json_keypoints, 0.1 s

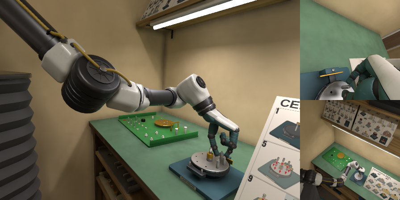R 374 -668 72, -19 -5 -98, 26 -97 0, 5, tips 15 32 124, 15 61 125, 7 43 69, -10 42 61, -21 39 55. Base. Camera -162 -671 323, 88 43 -19, 44 -90 4
{"arm": {"points": [396.9, -661.9, 189.8, 370.5, -656.3, 72.2, 377.0, -680.5, 72.2], "thumb": [14.7, 32.1, 124.0], "index": [15.4, 61.2, 125.4], "middle": [6.8, 43.2, 68.7], "ring": [-9.8, 41.7, 60.7], "little": [-21.2, 38.9, 55.4]}, "base": [0.0, 0.0, 0.000]}

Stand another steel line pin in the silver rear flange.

{"arm": {"points": [396.9, -662.0, 189.9, 370.6, -656.5, 72.3, 377.1, -680.5, 72.4], "thumb": [14.8, 31.5, 124.1], "index": [15.2, 61.5, 125.4], "middle": [5.8, 43.2, 71.6], "ring": [-9.8, 41.4, 63.0], "little": [-20.9, 38.6, 57.8]}}
